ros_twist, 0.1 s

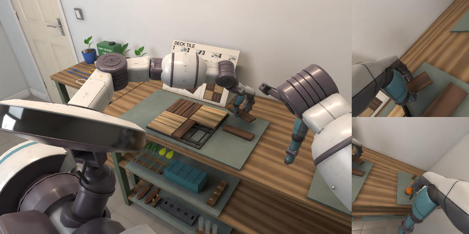R 644 -264 276, 0 0 -100, 97 -26 0, 119, tips 21 -14 152, 30 130 154, 6 130 155. L 952 111 75, -1 4 -100, -98 19 1, 40, tips 21 -27 153, 30 -86 154, 6 -87 155. Base. Camera 56 -382 753, 56 59 -57, 70 -72 -6

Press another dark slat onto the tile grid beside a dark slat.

right_twist: {linear: {x: 0.000, y: 0.000, z: 0.000}, angular: {x: 0.00, y: 0.00, z: 0.00}}
right_gripper: {position: 0.119}
right_thumb: {thumb_x: 0.000, thumb_y: 0.000, thumb_z: 0.000}
right_index: {index_x: 0.000, index_y: 0.000, index_z: 0.000}
right_middle: {middle_x: 0.000, middle_y: 0.000, middle_z: 0.000}
left_twist: {linear: {x: -0.126, y: 0.072, z: 0.002}, angular: {x: 0.13, y: 0.11, z: -0.68}}
left_gripper: {position: 0.025}
left_thumb: {thumb_x: 0.000, thumb_y: 0.000, thumb_z: 0.000}
left_index: {index_x: 0.000, index_y: 0.000, index_z: 0.000}
left_middle: {middle_x: 0.000, middle_y: 0.000, middle_z: 0.000}
cmd_vel: {linear: {x: 0.000, y: 0.000}, angular: {z: 0.00}}
